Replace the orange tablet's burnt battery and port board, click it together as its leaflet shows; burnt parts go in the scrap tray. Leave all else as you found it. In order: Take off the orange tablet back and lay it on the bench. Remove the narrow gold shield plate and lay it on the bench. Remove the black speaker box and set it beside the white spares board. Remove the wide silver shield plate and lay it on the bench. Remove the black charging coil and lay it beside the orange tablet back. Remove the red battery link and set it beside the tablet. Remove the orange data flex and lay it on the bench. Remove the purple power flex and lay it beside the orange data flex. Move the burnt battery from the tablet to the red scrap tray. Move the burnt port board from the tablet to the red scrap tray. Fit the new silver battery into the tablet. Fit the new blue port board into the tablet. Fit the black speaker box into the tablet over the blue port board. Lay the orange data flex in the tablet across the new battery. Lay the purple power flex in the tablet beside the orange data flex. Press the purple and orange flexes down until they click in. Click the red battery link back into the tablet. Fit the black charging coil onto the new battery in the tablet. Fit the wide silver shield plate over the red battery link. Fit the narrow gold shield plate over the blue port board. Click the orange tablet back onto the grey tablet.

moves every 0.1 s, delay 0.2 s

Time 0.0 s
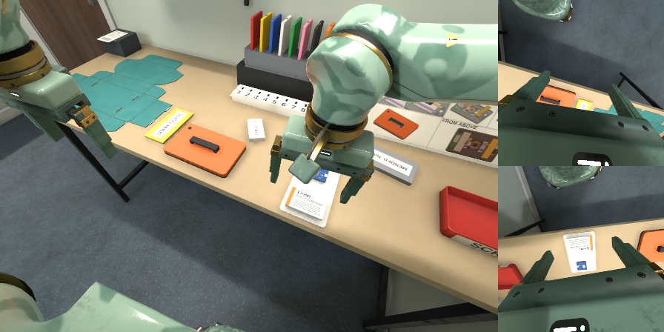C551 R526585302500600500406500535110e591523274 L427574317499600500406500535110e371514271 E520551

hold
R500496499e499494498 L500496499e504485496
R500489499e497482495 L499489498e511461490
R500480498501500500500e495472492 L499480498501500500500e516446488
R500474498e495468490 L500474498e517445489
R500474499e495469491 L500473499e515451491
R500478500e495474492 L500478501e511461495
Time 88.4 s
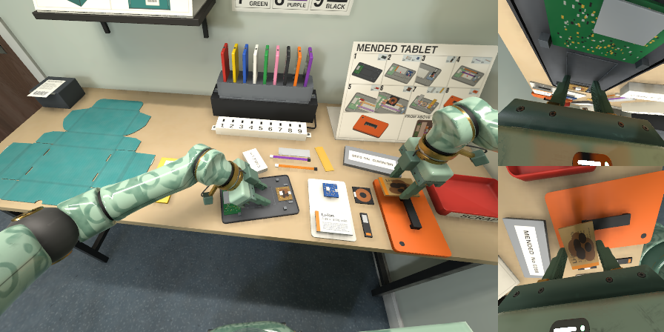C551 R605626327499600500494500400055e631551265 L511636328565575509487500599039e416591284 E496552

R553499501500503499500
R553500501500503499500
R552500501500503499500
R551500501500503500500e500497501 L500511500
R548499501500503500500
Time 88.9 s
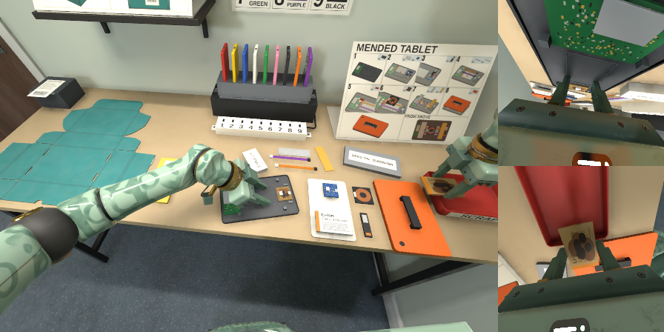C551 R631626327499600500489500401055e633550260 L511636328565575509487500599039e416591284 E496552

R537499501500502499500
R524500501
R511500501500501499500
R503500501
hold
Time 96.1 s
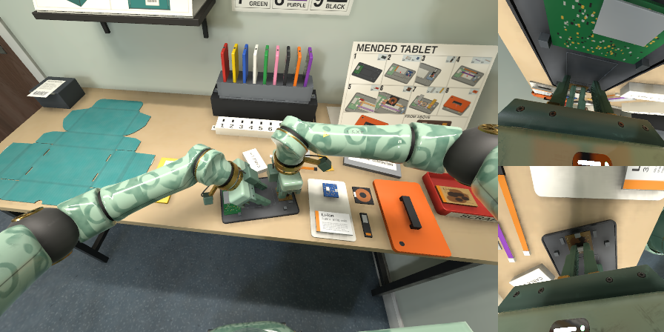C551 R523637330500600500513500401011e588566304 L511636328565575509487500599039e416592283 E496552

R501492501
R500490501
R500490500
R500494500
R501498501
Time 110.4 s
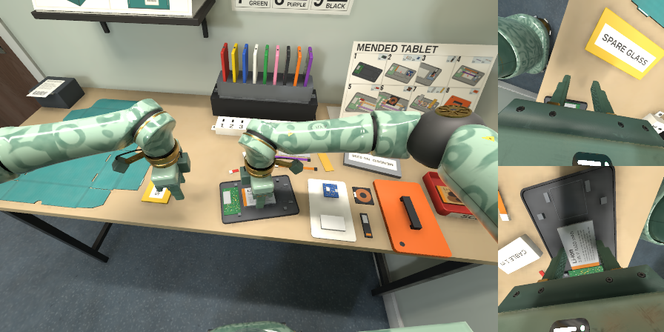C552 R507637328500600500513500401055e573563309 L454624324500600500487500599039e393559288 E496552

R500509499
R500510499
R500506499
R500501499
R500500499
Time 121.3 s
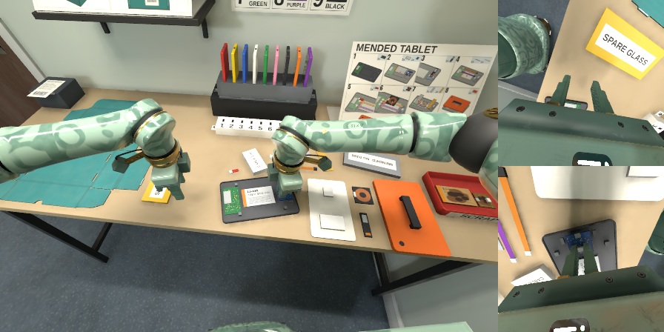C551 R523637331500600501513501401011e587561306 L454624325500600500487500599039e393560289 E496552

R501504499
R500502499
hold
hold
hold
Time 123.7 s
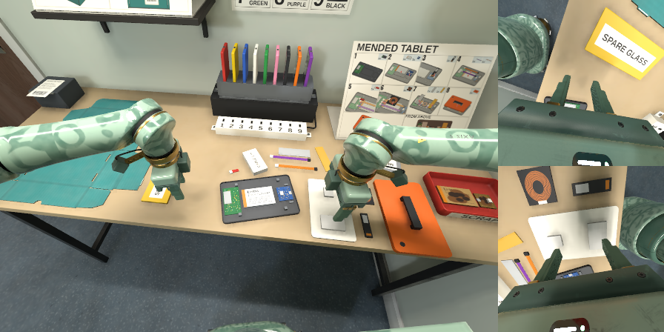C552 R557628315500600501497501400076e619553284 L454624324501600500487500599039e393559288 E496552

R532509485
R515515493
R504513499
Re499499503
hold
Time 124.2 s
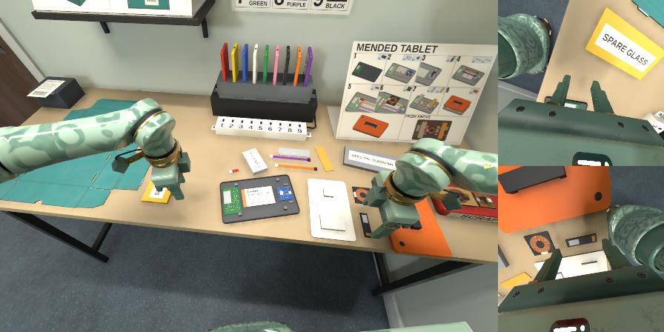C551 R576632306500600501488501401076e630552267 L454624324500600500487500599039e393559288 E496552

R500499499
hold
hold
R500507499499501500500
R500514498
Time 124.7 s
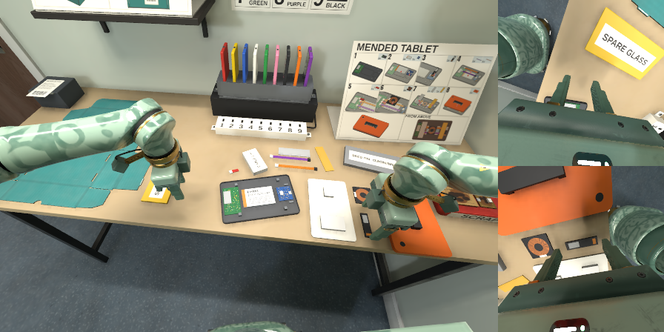C552 R576633306500600501488501401076e630551267 L454624324500600500487500599039e393559288 E496552

R500515499500501500500
R500511499
R500505499
hold
R500501499500500500460
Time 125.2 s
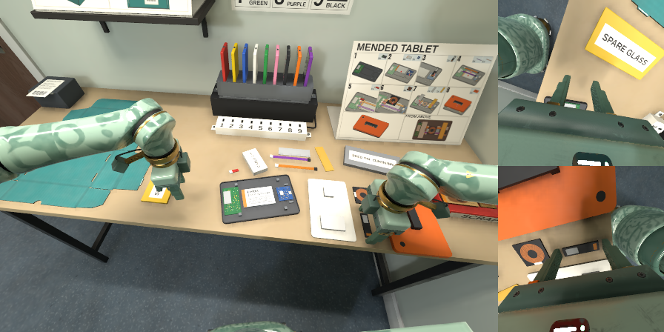C552 R576639306500600500486500401076e629554269 L454624324500600500487500599039e393559288 E496552

R500501499500500500460
R500501499500500500460
R500501500
R500499499500500500500
hold
R500499500500500500510
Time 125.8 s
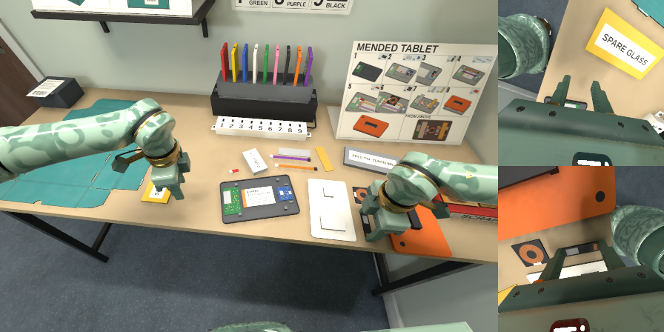C552 R576639305500600499486499401065e629554268 L454624324500600500487500599039e393559288 E496552

hold
R500500500500500500491
hold
hold
R500500500501500500490
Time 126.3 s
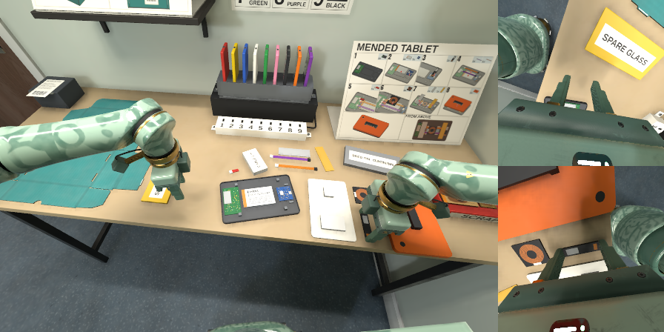C552 R576639306500600499486499401066e629554268 L454624324500600500487500599039e393559288 E496552

R499500501501499500490
R499501501501499500490
R500501501500500500500
hold
hold
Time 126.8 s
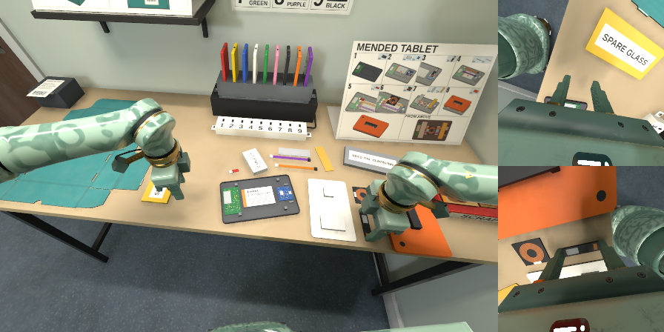C551 R575639306500600500487500401065e629554269 L454624324500600500487500599039e393559288 E496552

hold
R500489500
R497478501
R485473507500498500500
R472476514500495500500
R461485519500494500500
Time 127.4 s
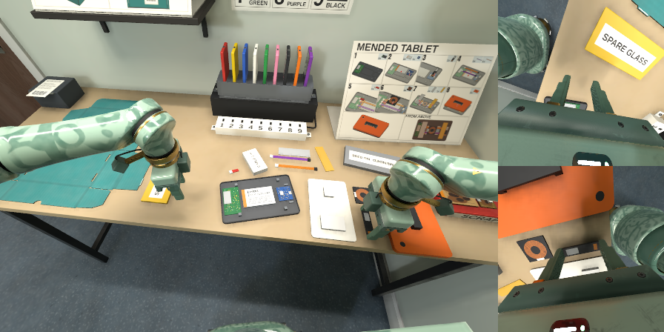C552 R575634306500600500487500401065e629552268 L454624324500600500487500599039e393559288 E496552

R456495522500493500500
R454499523500493500500e466504542
R454499523501493501500e464503538
R454499522501493501500
R455500522500493500500
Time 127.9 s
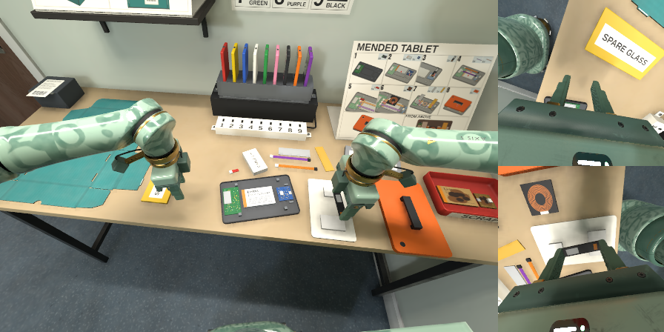C552 R553628318501600500499500400065e613554290 L454624324500600500487500599039e393559288 E496552

R456500521500493500500
R459501519501493501500
R473507513501495501500
R488512506
R497509502
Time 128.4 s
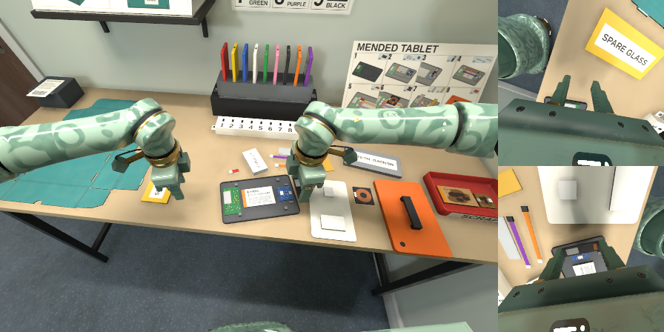C552 R530628329500600500512500401065e593556303 L454624324500600500487500599039e393559288 E496552

hold
hold
hold
hold
hold
hold
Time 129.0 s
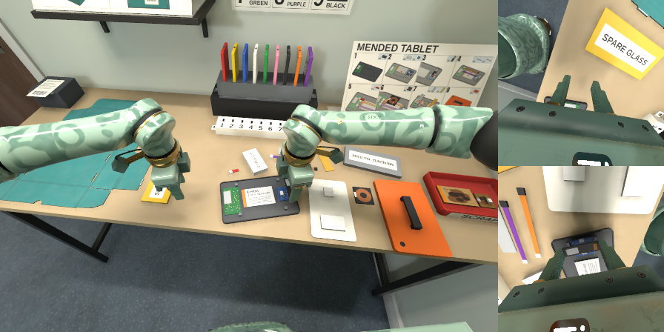C552 R528631331500600500513500401065e592558304 L454624324500600500487500599039e393559288 E496552

R501499499
hold
hold
R500500499
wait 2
R500504499
R500509499
R500510499
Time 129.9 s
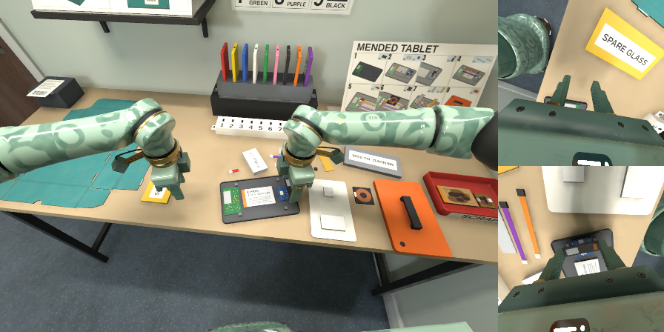C552 R529632330500600500513500401065e592558304 L454624324500600500487500599039e393559288 E496552

R500508499
R500507499
R500506500
R500506500
R501508500
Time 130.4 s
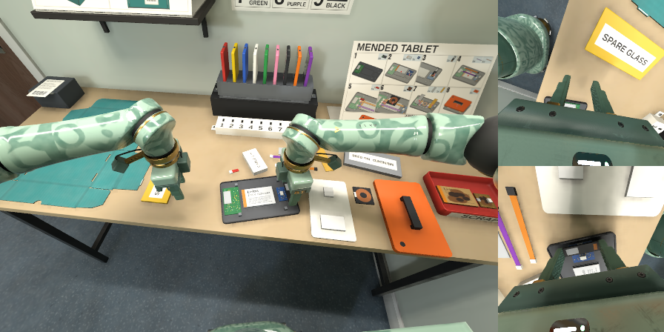C552 R529636330500600500513500401065e592561303 L454624324500600500487500599039e393559288 E496552

R501510500
R501510500
R501506500
R501502499
hold
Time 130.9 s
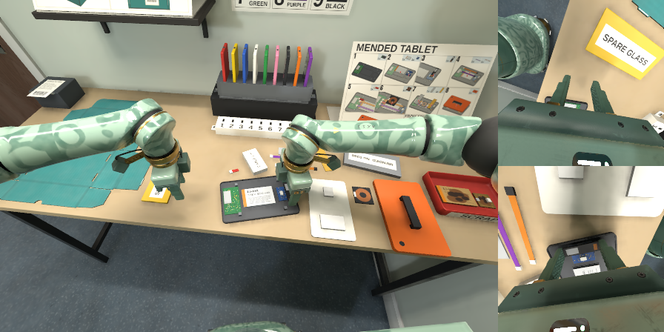C551 R529637331500600500513500401065e591561304 L454624325500600500487500599039e393559288 E496552

R500501499
hold
hold
R500500500
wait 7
R500500500500500500511
hold
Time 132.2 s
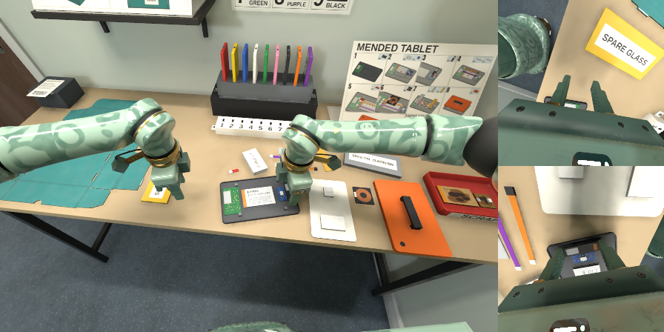C551 R529637330500600500513500401065e592561303 L454624324500600500487500599039e393559288 E496552

R500499499
R500493499
R500485500500500500460
R498480509500502500460
R495480522500506500460
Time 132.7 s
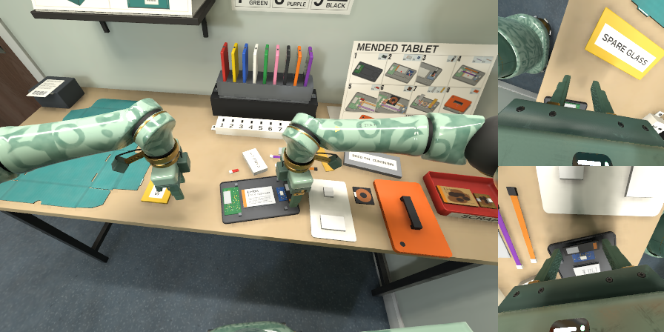C552 R529634330500600500513500401064e592560303 L454624324500600500487500599039e393559288 E496552

R492485534500510500483
R490493542500512500500
R490500543500512500500
R491504540500511500500
R493508528501508500500
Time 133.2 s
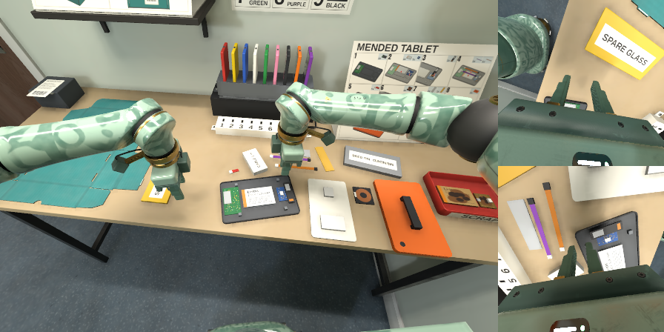C552 R525628346500600500498500400019e585557307 L454624324500600500487500599039e393559288 E496552

R497512513
R500511503501501500500
R501506500
hold
hold
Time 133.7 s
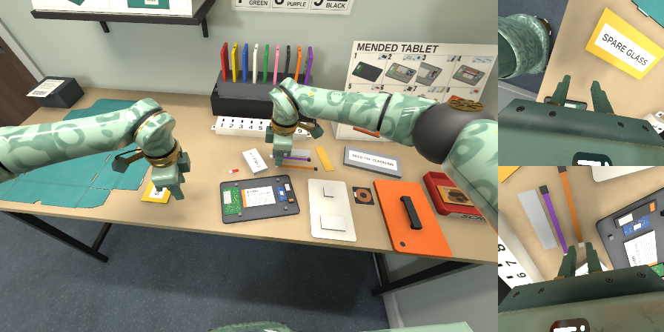C552 R523633356500600500488500401019e574560309 L454624324500600500487500599039e393559288 E496552

hold
R499507500
R499513500
R499513499
R500508499
R500505499
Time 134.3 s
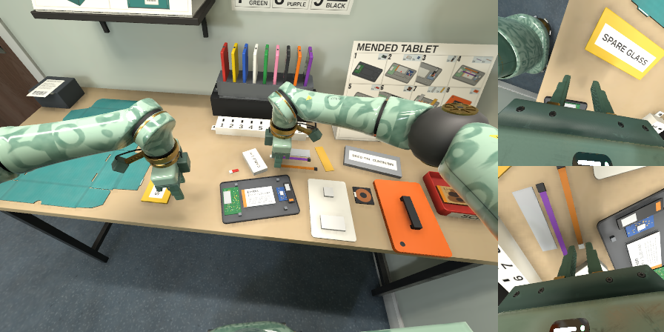C552 R523636356500600500488500401019e573563309 L454624324500600500487500599039e393559288 E496552

R500503500
hold
hold
R500500499500500500481
hold
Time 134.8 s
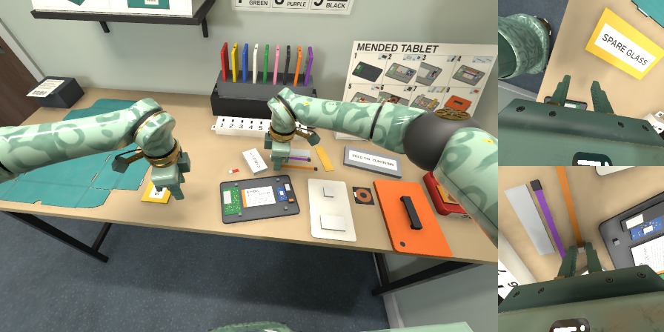C552 R523639357500600500488500401019e572564309 L454624324500600500487500599039e393559288 E496552

hold
hold
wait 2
R500488499
R498477497
R488473489500497500500
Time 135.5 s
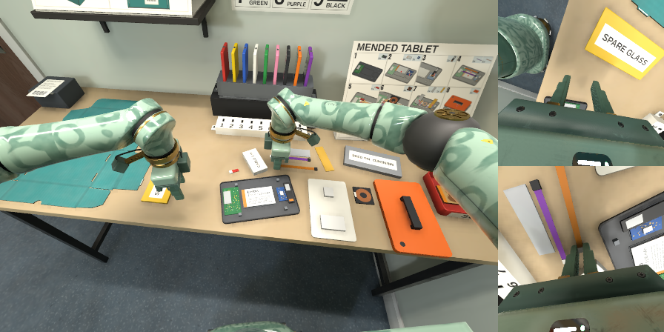C552 R523637356500600500488500401010e573563309 L454624324500600500487500599039e393559288 E496552

R477477479500494500500
R468486472500492500500
R464495467500492500500
R462499466500491500500
R462499466499491500500
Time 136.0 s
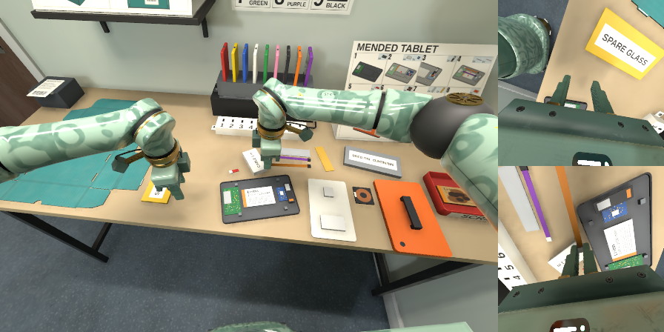C552 R510628345500600501499501400010e571558310 L454624324500600500487500599039e393559288 E496552

R464500467499492500500
R468502470500492500500
R479508480
R490512491500498501500
R497509497
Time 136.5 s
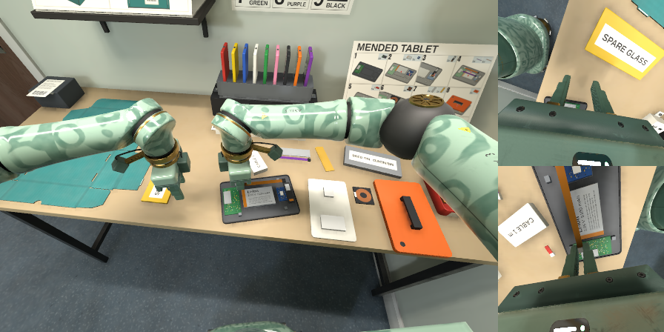C552 R493629330501600500513500401010e561559311 L454624324500600500487500599039e393559288 E496552

hold
hold
hold
hold
R501505501
R501510501500499499500
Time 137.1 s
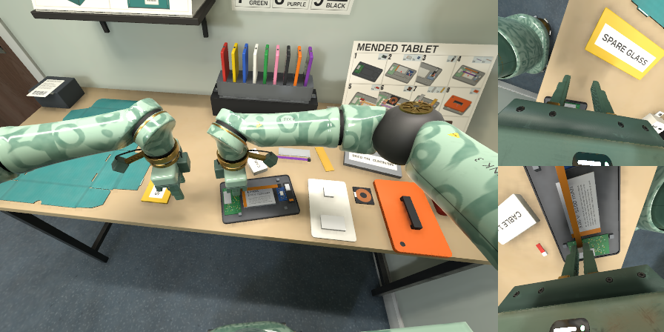C552 R492632329500600500513500401010e559562310 L454624324500600500487500599039e393559288 E496552

R500510500
R500508500500500500500
R500506500
R501504500
hold
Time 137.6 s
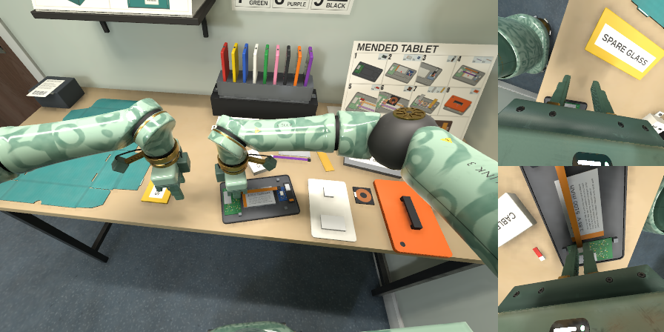C552 R492636330500600500514500401010e558564310 L454624324500600500487500599039e393559288 E496552

hold
hold
R500500500500500500510
R500500500500500500509
hold
R500500499
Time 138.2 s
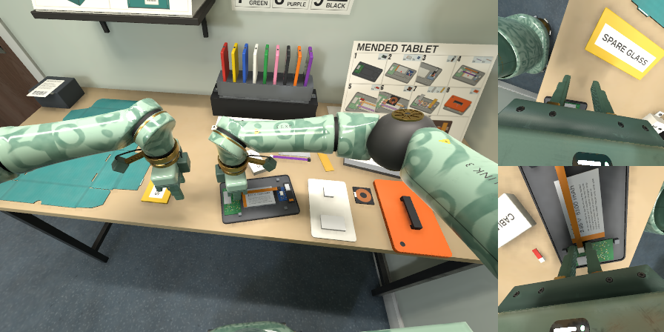C552 R492637330501600500514500401019e558564310 L454624324500600500487500599039e393559288 E496552

R500493499
R501481501
R507476510500502500500
R518481524500505500500
R527488536500507500500
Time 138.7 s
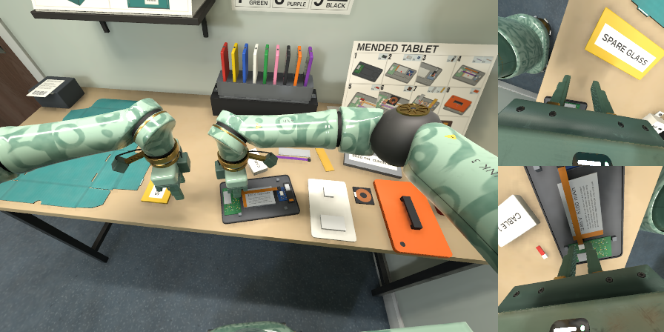C552 R492632330500600500513500401019e559562310 L454624324500600500487500599039e393559288 E496552

R531495541500508500500
R532499543500509500500
R532499543500509500500
R532500542501509500500
R531501540501509500500
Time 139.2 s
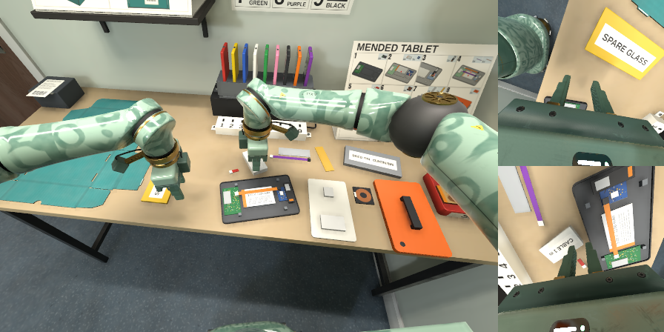C552 R509628353500600499498499400019e565558311 L454624324500600500487500599039e393559288 E496552

R524506531501507500500
R512513517
R503513505
R500507500500500499500
hold
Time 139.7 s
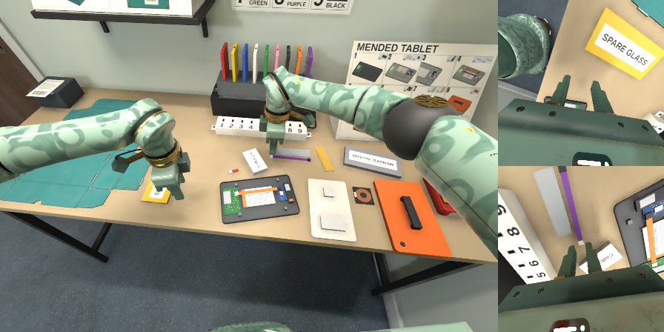C552 R519632366500600500488500401019e562559311 L454624324500600500487500599039e393559288 E496552

hold
hold
hold
R500507500
R500513500501500501500
R500513499
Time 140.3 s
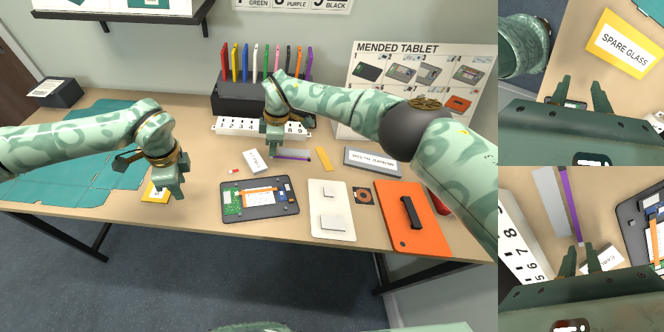C552 R519633366501600500488500401019e561561310 L454624324500600500487500599039e393559288 E496552

R501509499
R500505499
R500502500
R500501500
hold
